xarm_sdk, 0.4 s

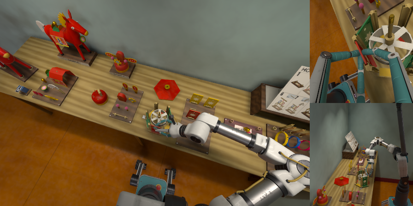R 445 51 115, 11 68 -72, 45 -68 -58, 0, tips 0 -7 198, 8 3 199, -4 1 198. Base. Camera 244 6 936, 40 10 -91, 23 -97 -1
arm.set_servo_cartesian([445.1, 50.5, 114.9, -141.4, -22.6, 16.4])
arm.set_gripper_position(1)
arm.move_thumb(0.0, -6.7, 197.7)
arm.move_index(7.6, 3.2, 199.3)
arm.move_middle(-4.4, 0.8, 198.5)
base.move(0.0, 0.0, 0.0)

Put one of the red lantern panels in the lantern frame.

arm.set_servo_cartesian([445.2, 50.6, 114.2, -141.4, -22.5, 16.5])
arm.set_gripper_position(127)
arm.move_thumb(0.0, -19.0, 199.6)
arm.move_index(16.1, 9.4, 199.4)
arm.move_middle(-16.7, 9.6, 199.6)
